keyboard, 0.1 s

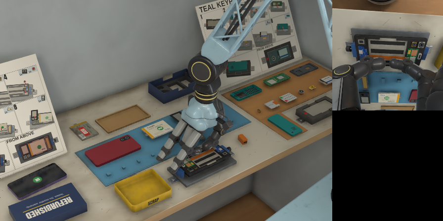R 115 974 1238, -1 100 -1, -81 -1 -59, 6, tips 0 -16 157, 30 123 158, 0 13 160, -30 121 160. Camera 1872, 1 56 83, 100 -1 0

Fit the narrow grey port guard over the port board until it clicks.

> r1 x1 thumb 0 1 0
